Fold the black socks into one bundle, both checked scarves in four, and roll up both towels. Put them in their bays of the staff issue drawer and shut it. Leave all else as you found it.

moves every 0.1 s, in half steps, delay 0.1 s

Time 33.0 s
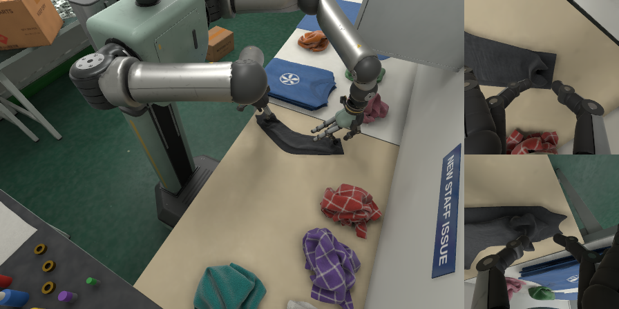C553 R525691445525595517443500582036t500472645i523603629m500525646r477600632e505588367 L598686406500600500600500498029t500524645i523400632m500477647r477398629e558583462

R500514496e501528488 L526462498
R500514496e500530487 L526464498
R498512496e498524492 L525464496
R499510498e499520494 L523464497
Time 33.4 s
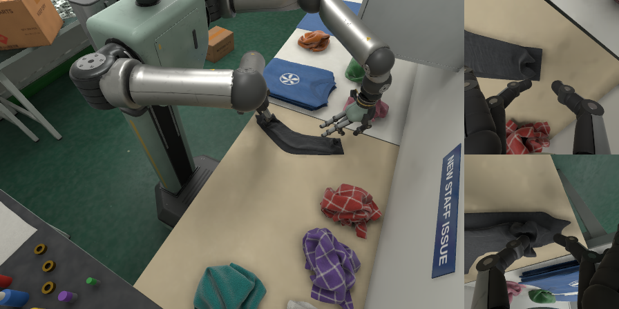C553 R525695445525595518443500582036t500472645i523603629m500525646r477600632e505593365 L605678405500600500600500498029t500524645i523400632m500477647r477398629e557581458

R497508499e499512498 L520466496
R497508499 L520468496
R497508499 L520468496500500500500
R497508499 L520468496
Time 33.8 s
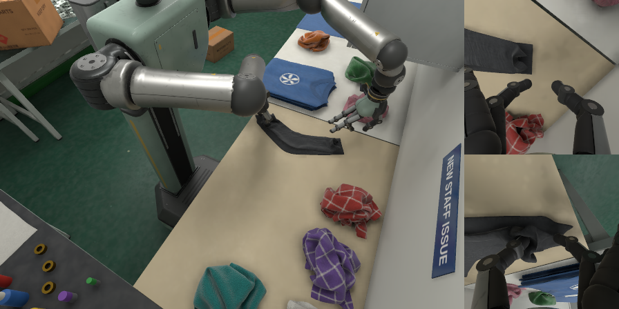C553 R525697445525595518443500582036t500472645i523603629m500525646r477600632e504596365 L610671404500600500600500498029t500524645i523400632m500477646r477398629e555579453

R497506499 L518470495
L510480497
Rm500501500
hold
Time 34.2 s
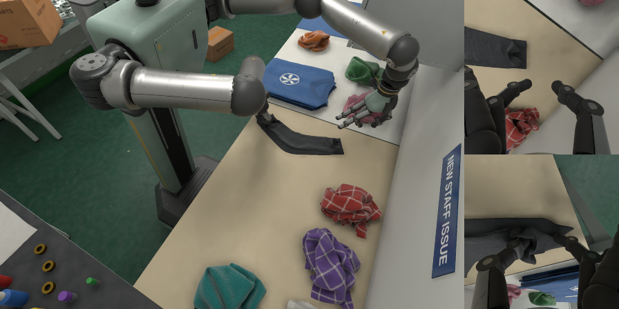C553 R525698445526595517443500582035t500472645i523603629m500525646r477600632e504596365 L615665403500600500600500498029t500524645i523400632m500477646r477398629e553579446

hold
Rt500500501
hold
L494498501
hold
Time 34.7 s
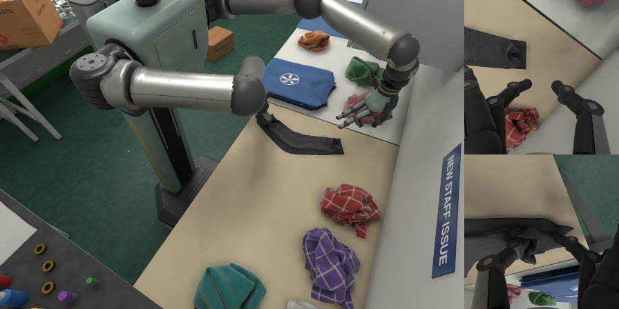C553 R525698445526595517443501582035t500472645i523603629m500526646r477600632e504596365 L615666403500600500600500498029t500524645i523400632m500477647r477398629e553579446

hold
Rm500501501
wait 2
Rt500501500m500499500r500503497
Rt500506499i500498502m500492498r500502498
Rt500510498i500494505m500486496r500499501
Rt500512497i500494505m500484495r500495504
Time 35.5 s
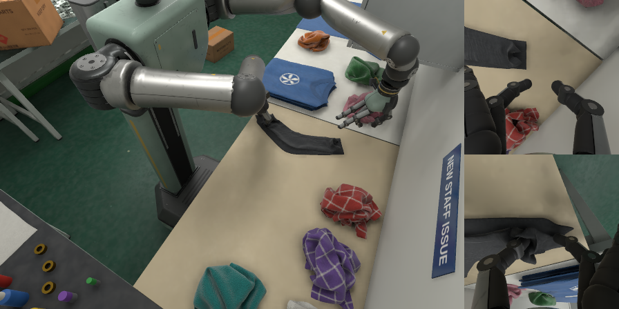C553 R525698445526595517443501582034t500473645i523603629m500524646r477599632e504596365 L615665403500600500600500498029t500524645i523400632m500477647r477398629e553579446

Rt500516495i500494505m500481493r500494504 L494498501
Rt500512497i500494505m500489497r500494505
Ri500494505r500493505
Rt500504501i500493505m500500502r500493504
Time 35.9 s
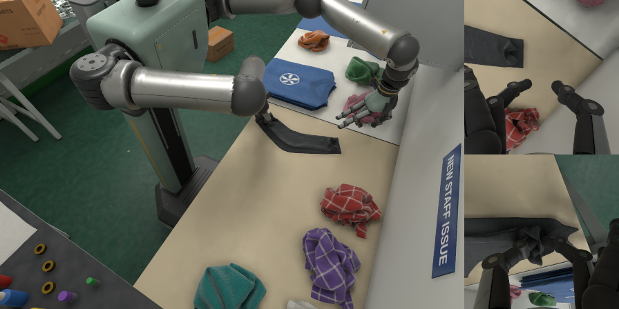C553 R525698444526595517443501582002t500485642i523596635m500505641r477593637e504597365 L615666403500600500600500498029t500524645i523400632m500477647r477398629e553579446

Ri500493504r500495503
Rt500502501i500496503m500501502r500496502
Rt500505499i500495503m500496499r500495502
Rt500504499i500495503m500497499
